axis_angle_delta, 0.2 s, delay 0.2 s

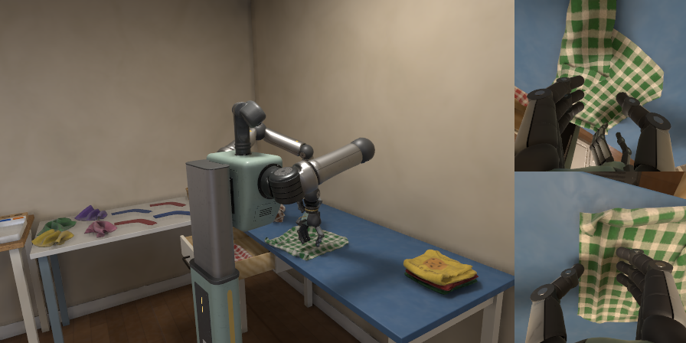R 386 -36 903, 0 3 -100, -13 99 3, 49, tips 0 -34 145, 23 32 147, 0 32 147, -23 33 147. L 530 120 990, -1 0 -100, 54 -84 -1, 48, tips 0 34 145, 23 -32 147, 0 -32 147, -23 -33 147. Base. Camera -669 -1098 1559, 57 80 -21, 81 -59 -5

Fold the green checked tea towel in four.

right position: 0.6 0.0 -2.2; rotation: 0.02 0.01 -1.00 8.5; gripper: 4.9; thumb: 0.0 0.0 0.0; index: 0.0 0.0 0.0; ring: 0.0 0.0 0.0
left position: 3.2 -3.4 -0.6; rotation: -0.02 -0.01 -1.00 9.1; gripper: 4.9; thumb: 0.0 0.0 0.0; index: 0.0 0.0 0.0; middle: 0.0 0.0 0.0; ring: 0.0 0.0 0.0
base: 0.0 0.0 0.0
